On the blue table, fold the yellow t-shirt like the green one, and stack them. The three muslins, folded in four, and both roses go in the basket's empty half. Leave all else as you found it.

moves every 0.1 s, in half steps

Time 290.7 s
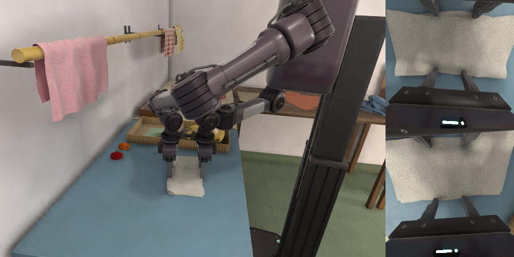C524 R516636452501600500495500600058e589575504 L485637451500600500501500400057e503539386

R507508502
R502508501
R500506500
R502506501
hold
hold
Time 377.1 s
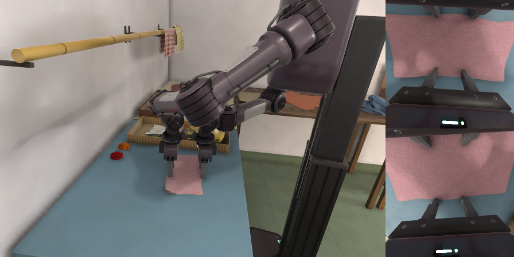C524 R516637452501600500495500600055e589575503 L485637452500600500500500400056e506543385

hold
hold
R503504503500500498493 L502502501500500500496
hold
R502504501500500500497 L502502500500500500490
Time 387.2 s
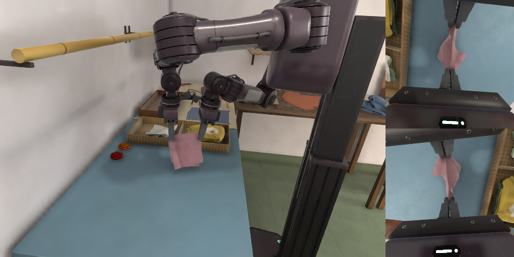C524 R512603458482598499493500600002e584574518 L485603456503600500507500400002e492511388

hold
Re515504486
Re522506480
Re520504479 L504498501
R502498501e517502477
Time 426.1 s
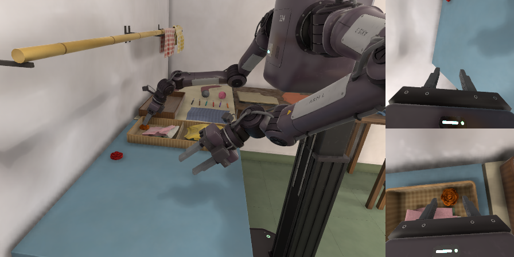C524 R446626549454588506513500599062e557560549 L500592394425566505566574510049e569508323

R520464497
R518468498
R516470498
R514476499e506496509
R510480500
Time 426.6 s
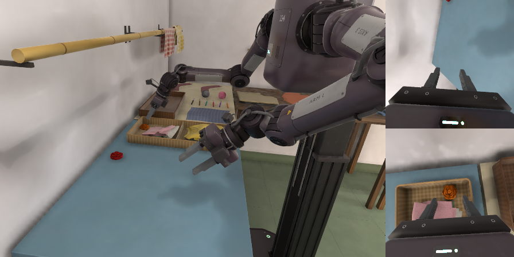C524 R450617549454588506513500599062e561560551 L500592394425566505566574510049e569508323

R508490500
R504496499
hold
hold
R501496485
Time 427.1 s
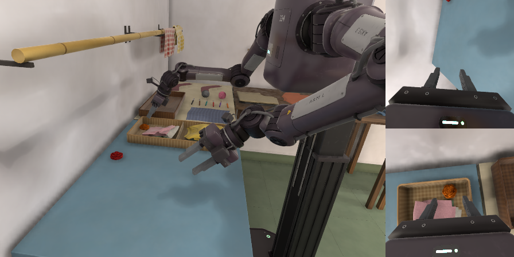C524 R451616548454589506513500599062e561560552 L500592394425566505566574510049e569508323

R499492471500500502503
R495486456
R495484446500500500505
R494484440
R493484438
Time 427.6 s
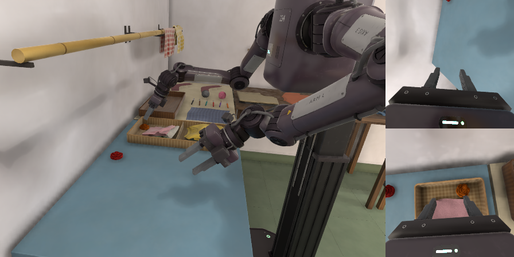C524 R449613534453588506513500599067e559562547 L500592394425566505566574511049e569508323

R491490438500498500500
R490496441
R489500439
R487500439500500498500
R487500439
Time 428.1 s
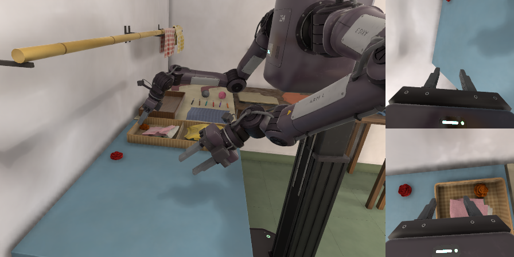C524 R445612517454589506512500599067e554564540 L500592394425566505566574511049e569508323

R487498439500498500500
R490500441
R490500441
R490500441500500498500
R488500441
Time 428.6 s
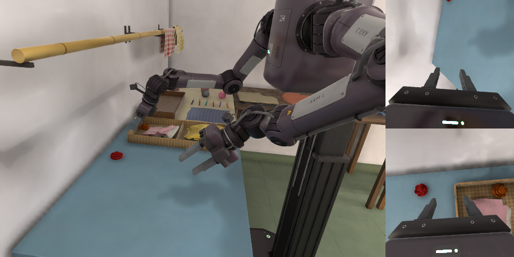C524 R442613500455589505511500599067e548564533 L500592394425566505566574511049e569508323

R484510442500498500500
R481520447
R481524449
R481524449
R481524449500498500500
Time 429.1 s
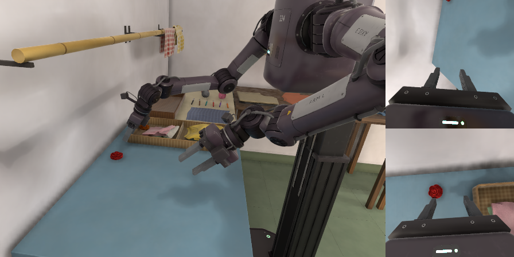C524 R436619485455589505511499599067e540561525 L500592394425566505566574511049e569508323

R481524449
R483520457
R487516464499498502500
R492512475
R496508484
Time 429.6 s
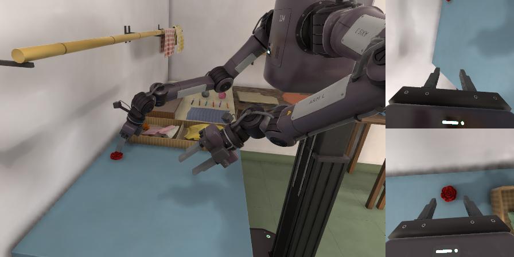C524 R432624475455589505509500600067e533558517 L500592394425566505566574511049e569508323

hold
R500498498
hold
R502498501
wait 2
R503498503
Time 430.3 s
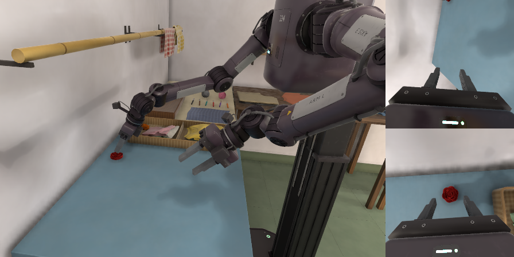C524 R431624474455589504509500600067e533558516 L500592394425566505566574511049e569508323

R503500503
R503500503
hold
hold
R500502502
R499508502
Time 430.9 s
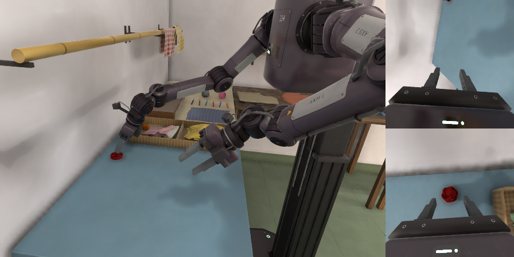C524 R431625474455589504509500600067e533558516 L500592394425566505566574511049e569508323

R494514501
R492518502
R491520504
R491520504
R492520502
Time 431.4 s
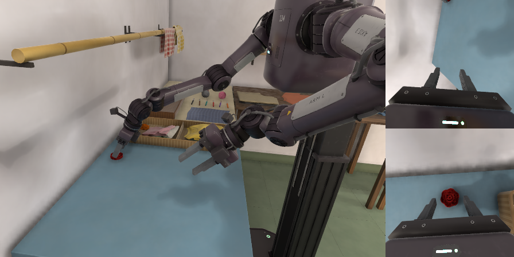C524 R428631474455589504509500600067e530556512 L500592394425566505566574511049e569508323

R492518502
R493516504
R495514503
R497508503
R498504500
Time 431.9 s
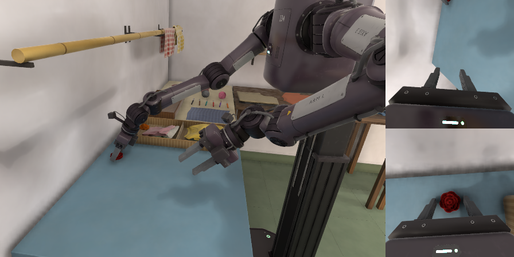C524 R426635475455589504509500600067e527553508 L500592394425566505566574511049e569508323

hold
hold
hold
R505498503500500500497
R505498503500500500496
hold
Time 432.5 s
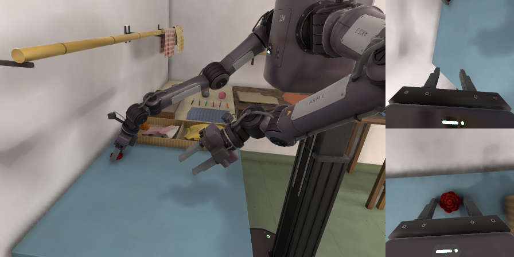C524 R426636475455589504509500600067e527553507 L500592394425566505566574511049e569508323

hold
R502498501500500500497
hold
hold
hold
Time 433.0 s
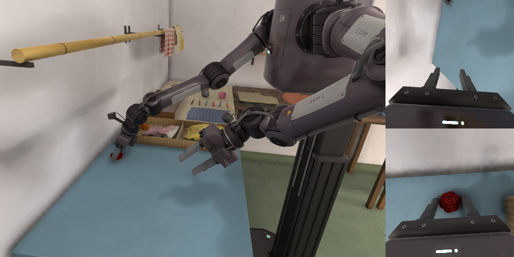C524 R426636475455589505509500600060e527552507 L500592394425566505566574511049e569508323

R502496501500500500497
hold
R502498501500500500497
hold
R502496501498500500497
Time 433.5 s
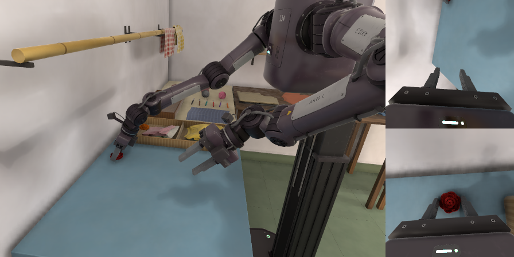C524 R425636475455589505509499600051e527552507 L500592394425566505566574511049e569508323

hold
R505498503500500500497
hold
R503498503500500500497
hold
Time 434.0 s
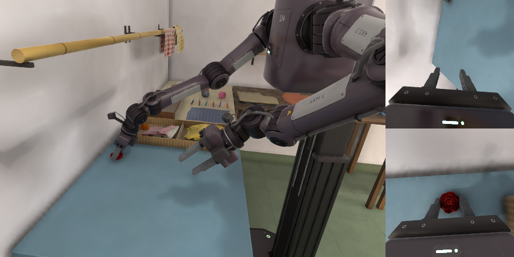C524 R426636475455589504509500600045e527552507 L500592394425566505566574511049e569508323

R502496501500500500497
hold
R504498501500500500497
hold
R502498501500500500497
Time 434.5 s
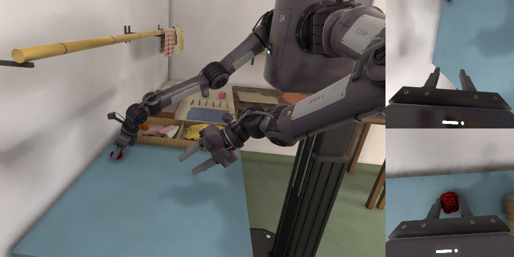C524 R426636475455589504509500600038e527552507 L500592394425566505566574511049e569508323

hold
R502496501500500502497
hold
R505498503498500500497
hold
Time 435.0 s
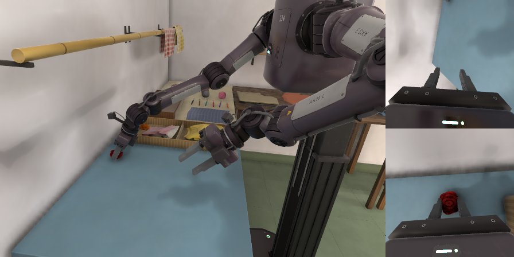C524 R426636475455589504509500600034e527552507 L500592394425566505566574511049e569508323

R503498503500500500497
hold
hold
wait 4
R504496501
hold
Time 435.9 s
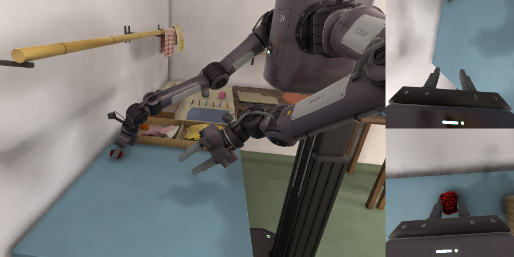C524 R426635475455589504509500600032e527553507 L500592394425566505566574511049e569508323

hold
hold
R503490503
R505480503
R507470504e500500518
R510462506
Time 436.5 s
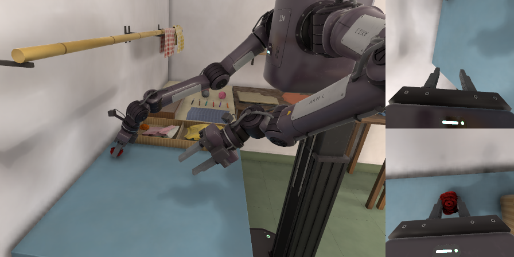C524 R426632475455589504509500600032e528553511 L500592394425566505566574511049e568508323

R508460508
R509464510
R510466516500502500500
R512470524
R511472528
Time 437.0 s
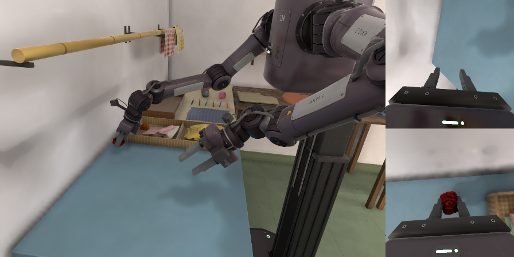C524 R428622478455589505510500600032e531556518 L500592394425566505566574511049e568508323

R511472530500500502500
R511470528
R511474530500502502500
R509478531
R512484534
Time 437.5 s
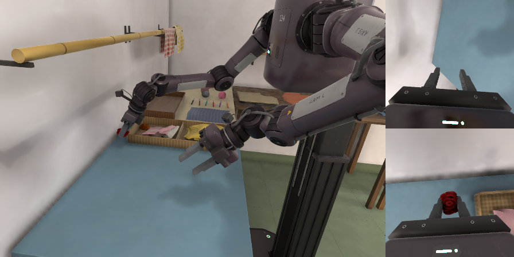C524 R431615486453588506511499599032e536558524 L500592394425566505566574511049e569508323

R511488536
R509494539500502500500
R510498541
R510496541
R511498538
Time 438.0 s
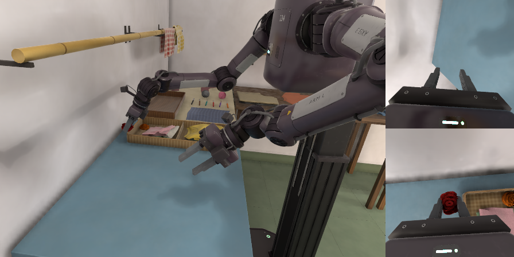C524 R433614497453588506511499599032e540560530 L500592394425566505566574511049e569508323

R510496541
R512496540
R511496538498502500500e507498519
R509496539
R510498541
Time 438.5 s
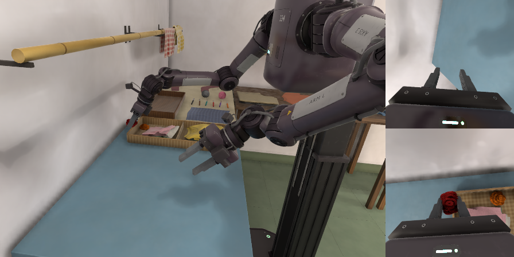C524 R436613507453588506512500599032e543560535 L500592394425566505566574511049e569508323

R512498540
R511498538
R509502539
R509508537
R509510539
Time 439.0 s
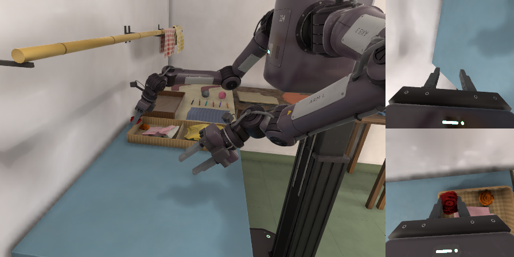C524 R438614518453588506512500599032e547561540 L500592394425566505566574511049e569508323

R509508539
R511510536
R509510537
R508518531
R503526522
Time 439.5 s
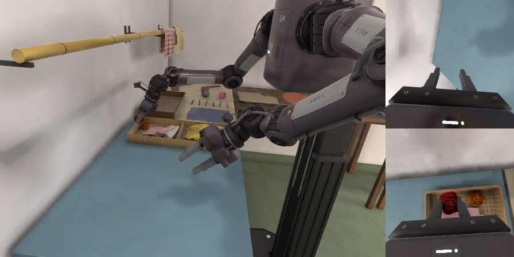C524 R440618528453588506512500599032e550560544 L500592394425566505566574511049e569508323

R502532516
R501532514
R502534508
R501536504
R500532500
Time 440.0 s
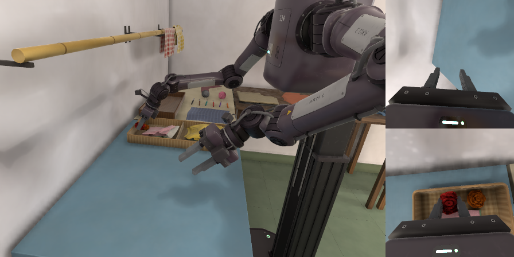C524 R440628531453588506512500599032e550560544 L500592394425566505566574510049e569508323

R500526500
R500518500
R500512502
hold
hold
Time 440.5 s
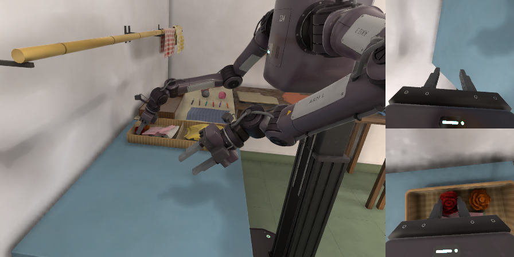C524 R439633531453588506512500599032e549560543 L500592394425566505566574511049e569508323

R502498500
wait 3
R502498500
hold
R502500500
R502500500
hold
hold
R502498500500500500504
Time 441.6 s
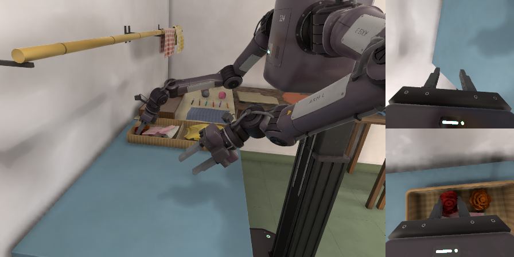C524 R439633530453588506512500599032e549560542 L500592394425566505566574511049e569508323

R502500500500500500514
hold
R502498501500500500521
hold
R502498501500500500507
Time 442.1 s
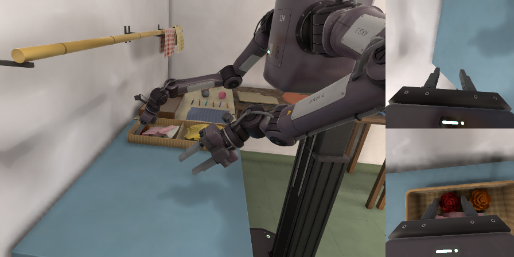C524 R439633530454588506512500599061e549560542 L500592394425566505566574511049e569508323

hold
hold
R502496500
R502494500
R504490501
R506486501
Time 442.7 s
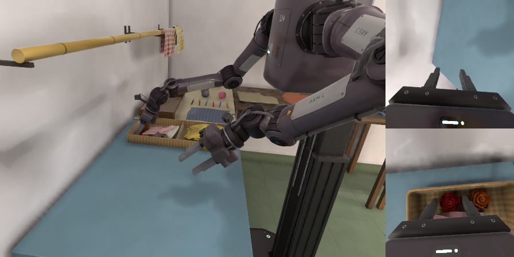C524 R439632530454588506512500599062e549560543 L500592394425566505566574511049e569508323

R508480500
R508474500
R510468500
R512464497
R514462499e504496509
